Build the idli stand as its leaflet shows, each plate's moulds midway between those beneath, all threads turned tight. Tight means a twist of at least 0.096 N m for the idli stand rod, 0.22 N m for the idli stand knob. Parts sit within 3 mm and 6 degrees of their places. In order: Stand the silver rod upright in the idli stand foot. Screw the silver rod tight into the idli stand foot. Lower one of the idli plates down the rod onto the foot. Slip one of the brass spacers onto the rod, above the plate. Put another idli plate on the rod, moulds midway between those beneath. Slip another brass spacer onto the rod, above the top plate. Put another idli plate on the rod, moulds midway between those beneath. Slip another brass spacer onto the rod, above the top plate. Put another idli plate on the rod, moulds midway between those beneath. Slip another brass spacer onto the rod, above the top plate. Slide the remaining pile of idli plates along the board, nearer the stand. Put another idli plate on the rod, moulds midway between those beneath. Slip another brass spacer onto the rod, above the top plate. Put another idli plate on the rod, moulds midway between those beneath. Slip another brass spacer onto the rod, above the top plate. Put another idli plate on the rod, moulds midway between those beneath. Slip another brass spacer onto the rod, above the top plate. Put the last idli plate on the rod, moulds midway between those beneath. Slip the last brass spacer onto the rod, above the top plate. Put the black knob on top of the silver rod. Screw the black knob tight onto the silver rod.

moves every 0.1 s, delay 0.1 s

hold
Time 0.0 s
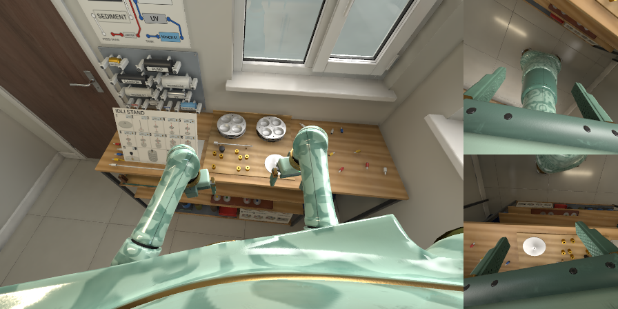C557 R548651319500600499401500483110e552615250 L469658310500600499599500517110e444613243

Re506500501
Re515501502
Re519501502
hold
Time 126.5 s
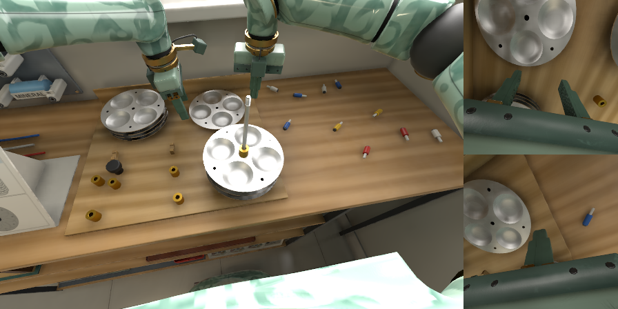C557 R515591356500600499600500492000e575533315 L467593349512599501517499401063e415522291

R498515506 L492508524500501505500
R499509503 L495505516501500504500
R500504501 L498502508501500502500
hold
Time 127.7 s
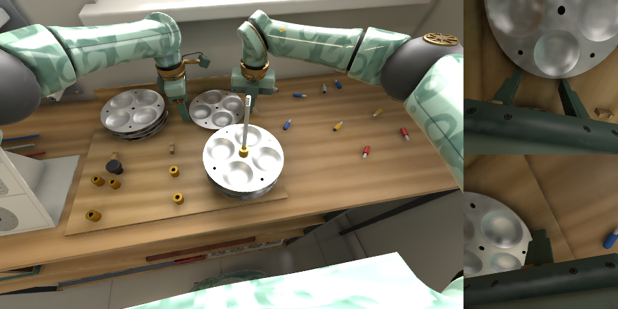C557 R513608359500600500600500491000e571544315 L465607359505600501515500401063e428535296

R494500500 L506500499
R496498500 L505499499
R495497499 L506498499500500500497
R495494498 L506494499500500499497
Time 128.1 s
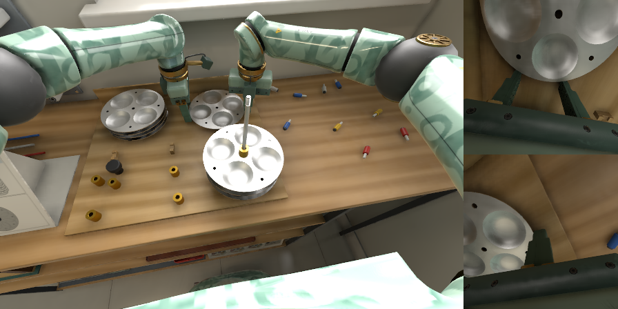C557 R512608360501600500600499490000e569544316 L466608358504600501515500401063e429536296

R496488497 L506488498e500490500
R496477495 L507478495500499498500
R497467493500498501500 L508468492
R499458490500497502500 L509459487500498498500
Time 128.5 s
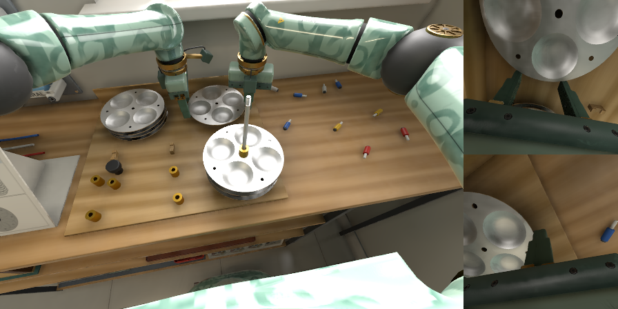C557 R512601359501600500600499490000e570541316 L466601357504600501516500401061e429532296

R500453487500496502500 L511453483500497498500
R501451484499495501500 L512450480500496498500e490463490
R502451482499495501500 L513451476500496498500
R503452479499494501500 L514452473500495498500
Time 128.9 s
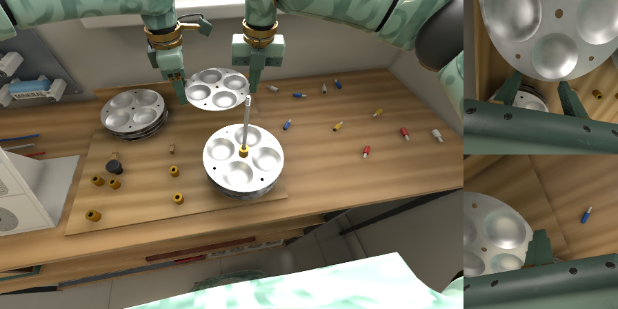C557 R514582354501600501600499495000e575530315 L468581350503600501520501402060e424518293

R504452477499493502500 L515452471500494498500
R504452476499493502500 L516452469500494498500
R504453475499493501500 L516454468500494498500e497465481
R504456474499492501500 L516456467500494497500e500466481
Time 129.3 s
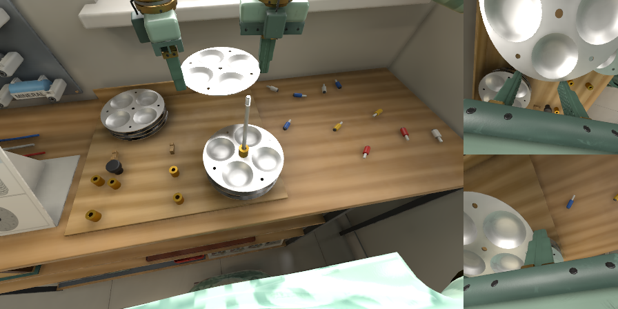C557 R518562346501600501600499503000e580518311 L472562338503600502528501404060e420503286

R504461472499492501500 L517460465499493497500e499469479
R506471470499492501500 L519470461499492498500e497477482
R507479466499491501500 L521479457500492498500e495483485
R508488463498490502500 L522488453500491497500e495485485
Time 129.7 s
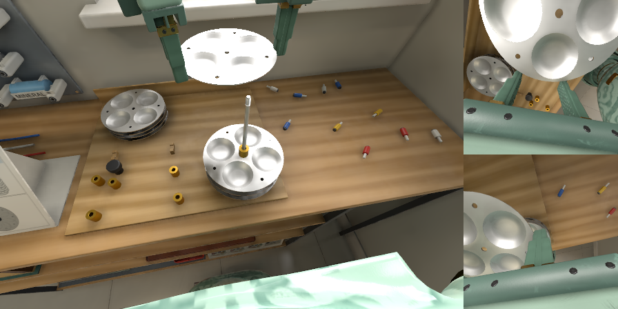C557 R522548335501600502599498514000e586509307 L478548322502600502538501408060e419490278

R507495462498489502500 L523495451500490497500e495489488
R507499463499489501500 L522498453500490498500e498492492
R506500466499490501500 L521498459500492498500e500496496
R503499473498493501500 L517499470500494497500e501498498
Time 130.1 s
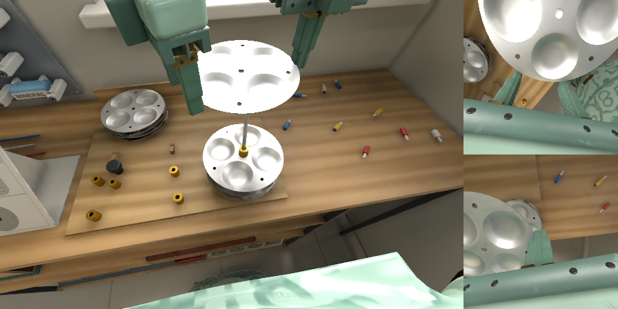C557 R527546320501600502596499528000e594508302 L485546302502600503551501414060e417484272

R500499482498495501500 L513499481500496497500e503496497
R498499489 L508498492e501498498
L506498498e500501501
hold
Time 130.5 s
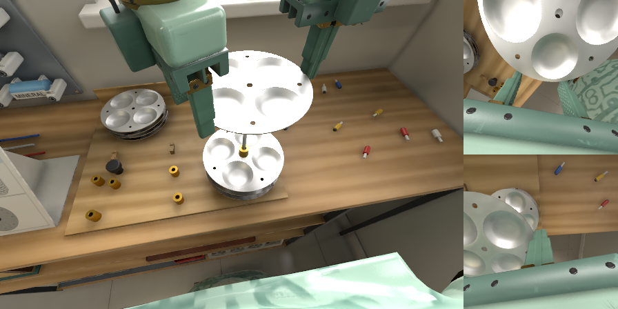C557 R528546315501600501595498532000e597508301 L487546294502600502555500417060e418482270

hold
R496503495 L505502501
R496507495 L505506500
R496507495 L505505501
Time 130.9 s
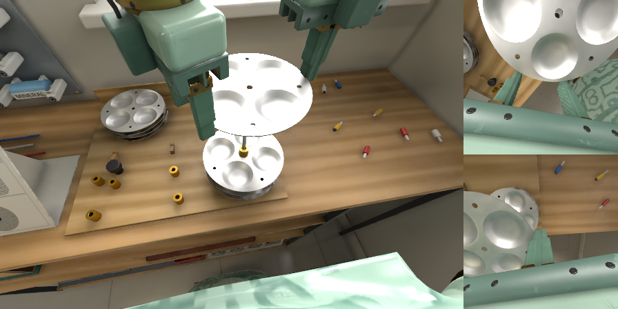C557 R528547315501600501595498532000e597509301 L487547294502600502555500416060e418483271

R496504496 L505503501
R496504496 L505503501
R496506496 L505504502
L505503502
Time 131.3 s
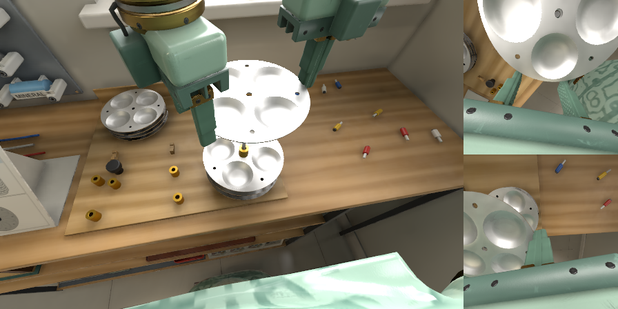C557 R528550314501600501595499532000e598510301 L487550293502600502555500416060e417484272

hold
hold
hold
R495503497 L505501502
R495507497 L505505502
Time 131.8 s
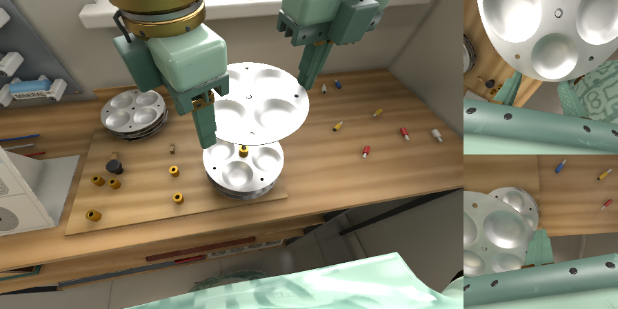C557 R528550314501600501595498532000e598511301 L487551293502600502555500416060e417484272

R496508496 L505507502
R496507496 L505506502
R496504496
L505499502
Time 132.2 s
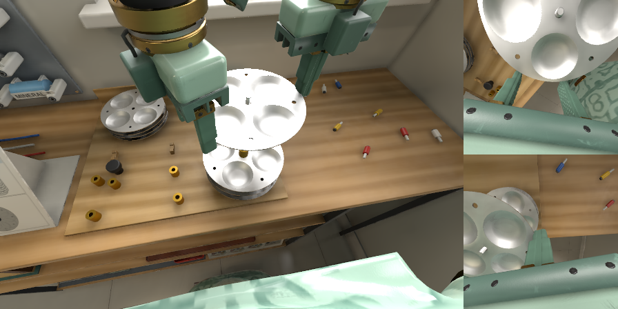C557 R528554314501600501595498532000e598513302 L487554293502600501555500416060e417486274

hold
hold
R496507495499501502500 L504506503502501498500
R497516493499503502500 L503515504502504498500
R497527491499506501500 L502526507501507498500
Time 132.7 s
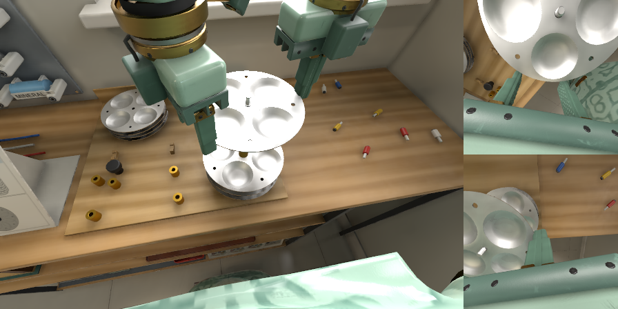C557 R528556314501600501595499531000e599514302 L487556294502600502554500416060e417487274

R498536490499509501500 L501535509501510498500
R497540489499510502500 L501539510501511497500
R497540489499510502500 L502539509501511497500
R497535490500509502500 L503534508501509498500
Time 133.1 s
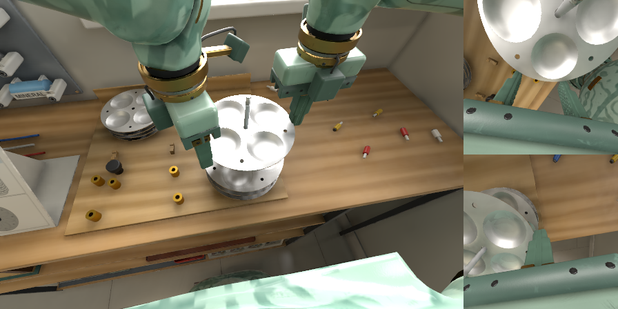C557 R529570311501600500598499518000e600523304 L486571297503600501542500409060e416497281

R496528492500506502500 L504526506501507498500
R496517495 L504516503
R496508497500500502500 L504507502501501498505
R499503498 L501501501
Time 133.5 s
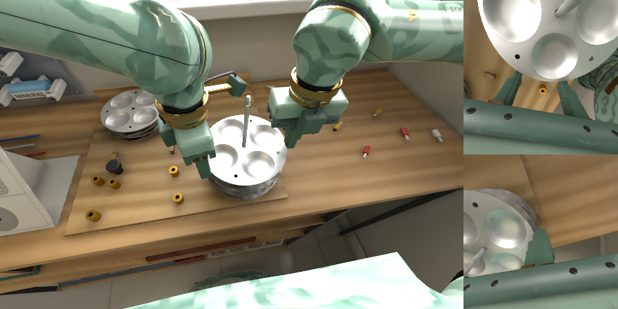C557 R529583308501600500600499508000e601531304 L485583299503600501532500405060e415506286

R503500500 L498499500501500498500
hold
hold
R501499499500500500500
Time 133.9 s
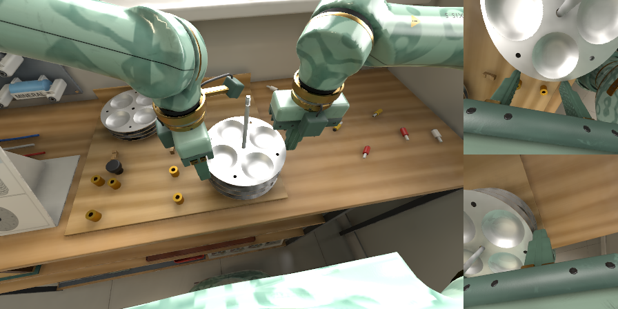C557 R530584308500600500600500508000e603531303 L484584299505600501532500405065e414507286

hold
hold
L499500499
hold
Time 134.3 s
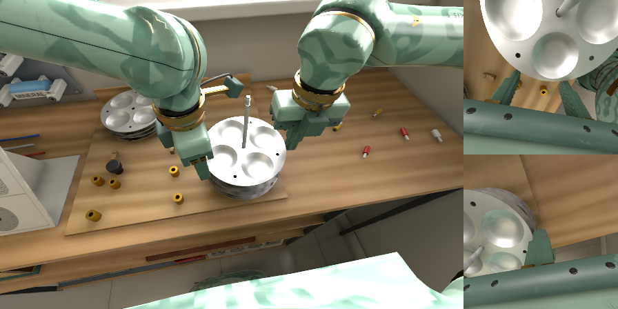C557 R530584308500600500600500508000e603531303 L484584299505600502532500405065e414507286

hold
hold
R501496500 L496498498
R501490500 L492498497
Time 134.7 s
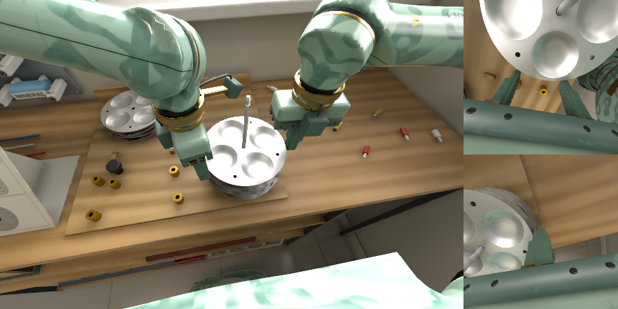C557 R530583308500600500600500508000e603531303 L484584299505600501532500405065e413507286

R501480501500498500500 L487498497501500498500
R501472503500496500500 L483498497502500496495
R499466504500494500500 L483500499502500493500
R497462505500492500500 L486502502503500490492
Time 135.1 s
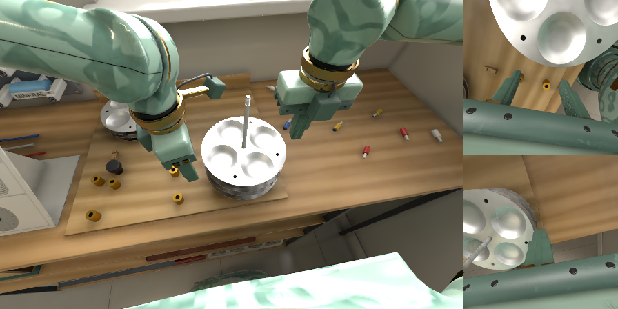C557 R531574309500600500599500512000e603527302 L478583298509599504532500405060e406507283

R497460507500491500500 L488504505505499487500
R497460507500491499500 L489504506505499485495
R496461506500491499500 L490504507505500484500
R496465505500492500500 L491504507506500485494
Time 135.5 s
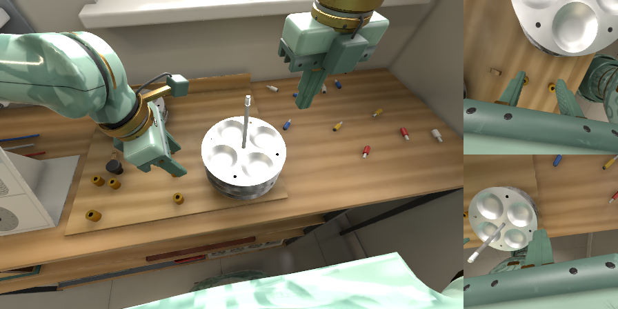C557 R530556312500600500597500526000e601517302 L472585301530595510533500406051e390517275

R498474505500494500500 L491507507505500485500
R499483503500497500500 L491510507505500486493
R499492501500499500500 L491514507505499487500
R500497500 L491516506504499489496
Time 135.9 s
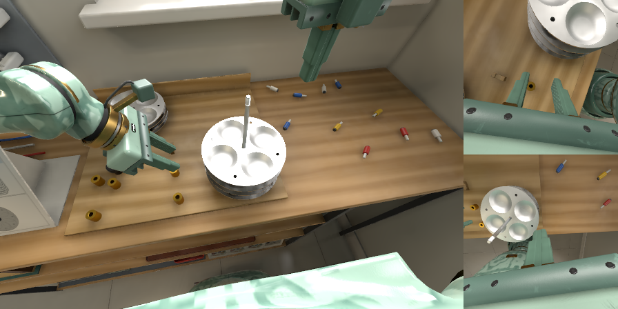C557 R529546314500600500594500533000e598509301 L468589304549585517533500406038e378530265

L493515504503500492500
L496512503502500495500
L498507501
hold
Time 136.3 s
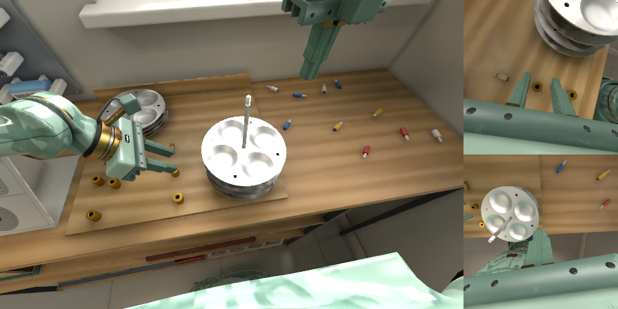C557 R529546314500600500594500533000e598509301 L466595306558579520533500406034e373539258

hold
hold
L501508500
L501517500
L501521500
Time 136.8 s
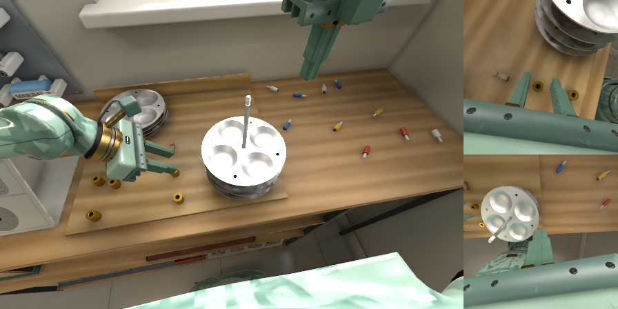C557 R529546314500600500594500533000e598509301 L466596306558579521533500406034e373540258

L500520499
L500514499e502504502
L500508500
hold
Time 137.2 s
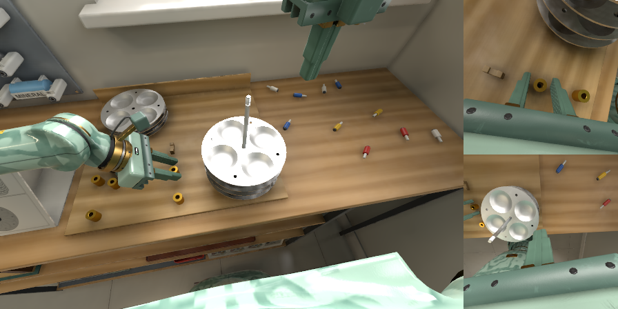C557 R529546314500600500594500533000e598509301 L466605306558579520533500406034e374544259

L500500499
L500499499500500500478
hold
hold
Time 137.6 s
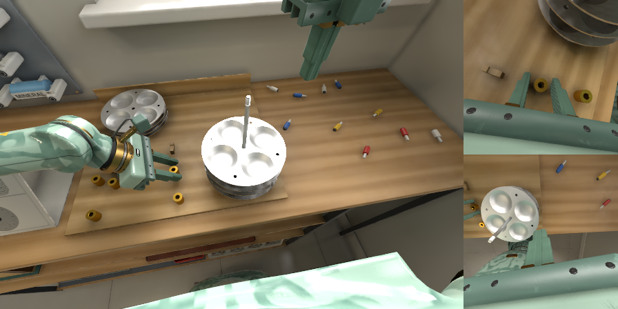C557 R529546314500600500594500533000e598509301 L466606306558579521534500406033e374544259

hold
L500498499
L500492499
L501484500500500500490
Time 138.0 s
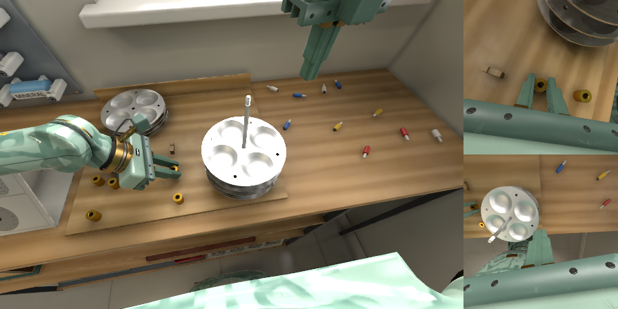C557 R529546314500600500594500533000e598509301 L466605306558579520534500406020e374544259

L505473500
L510463500
L516456500
L520452500
